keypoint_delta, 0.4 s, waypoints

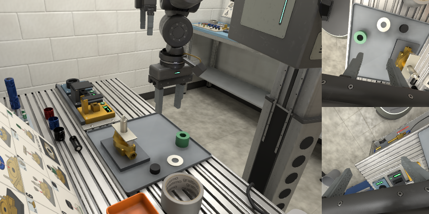R -47 195 1011, 0 100 0, 29 0 -96, 110. L 40 320 597, -1 100 0, -83 -1 -56, 53. Base. Camera 1325, 3 48 88, 100 -6 0

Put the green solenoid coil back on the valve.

R500500500 L550568517502501500502500499 B500500500
